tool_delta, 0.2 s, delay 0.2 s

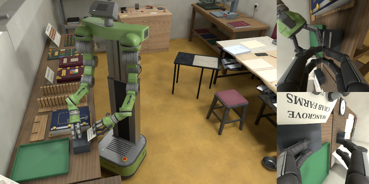R -417 1104 1021, 19 65 -74, 16 -76 -63, 69, tips 18 -38 146, 18 46 146, -18 46 147, -18 -38 146. L -305 1089 1060, -84 50 -22, 48 87 12, 0, tips 18 3 145, 18 -7 146, -18 -6 145, -18 3 146. Base. Camera 1208, -1 58 81, 100 1 0

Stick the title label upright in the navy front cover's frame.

R473501458511504502510t500490501i500501500m500501500r500491500 L531470525501512507500t500489495i500520489m500520490r500480489
